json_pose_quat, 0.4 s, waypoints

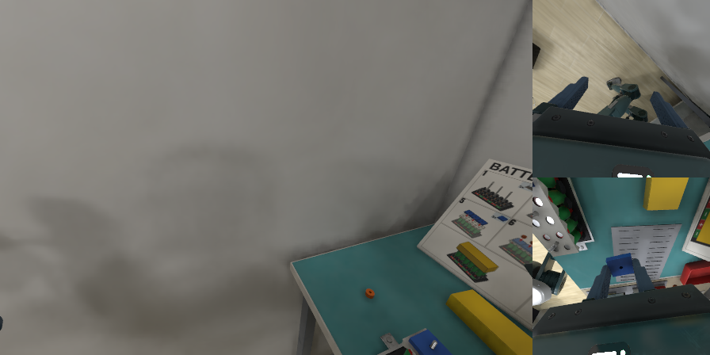R 285 -334 120, -20 -15 -97, 59 -80 0, 39. L 141 469 141, 0 0 -100, 87 -50 0, 110. Base. Head 14 25. Camera 119 22 445, 88 22 -42, 24 -97 0
{"right": {"position": [0.285, -0.334, 0.120], "rotation": [0.042, 0.942, 0.310, -0.122], "gripper": 0.039}, "left": {"position": [0.141, 0.469, 0.141], "rotation": [0.001, -0.866, -0.500, 0.001], "gripper": 0.110}, "base": [0.000, 0.000, 0.000], "head": [0.245, 0.433]}

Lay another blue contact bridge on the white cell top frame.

{"right": {"position": [0.285, -0.293, 0.160], "rotation": [0.043, 0.942, 0.310, -0.120], "gripper": 0.030}, "left": {"position": [0.141, 0.469, 0.140]}}
